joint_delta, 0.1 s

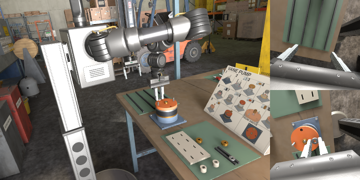R joints 100 31 -116 141 -70 -10 112, 348 -223 156, 0 -1 -100, -99 10 0, 23. L joints 97 50 -113 122 -59 1 64, 428 265 148, -2 -25 -97, -100 9 0, 110. Torso joints 835. Base. Camera -148 -1005 575, 39 85 -37, 89 -45 -11

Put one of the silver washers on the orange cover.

R482479501492502486514477 L500499500500500500502500 B500500500
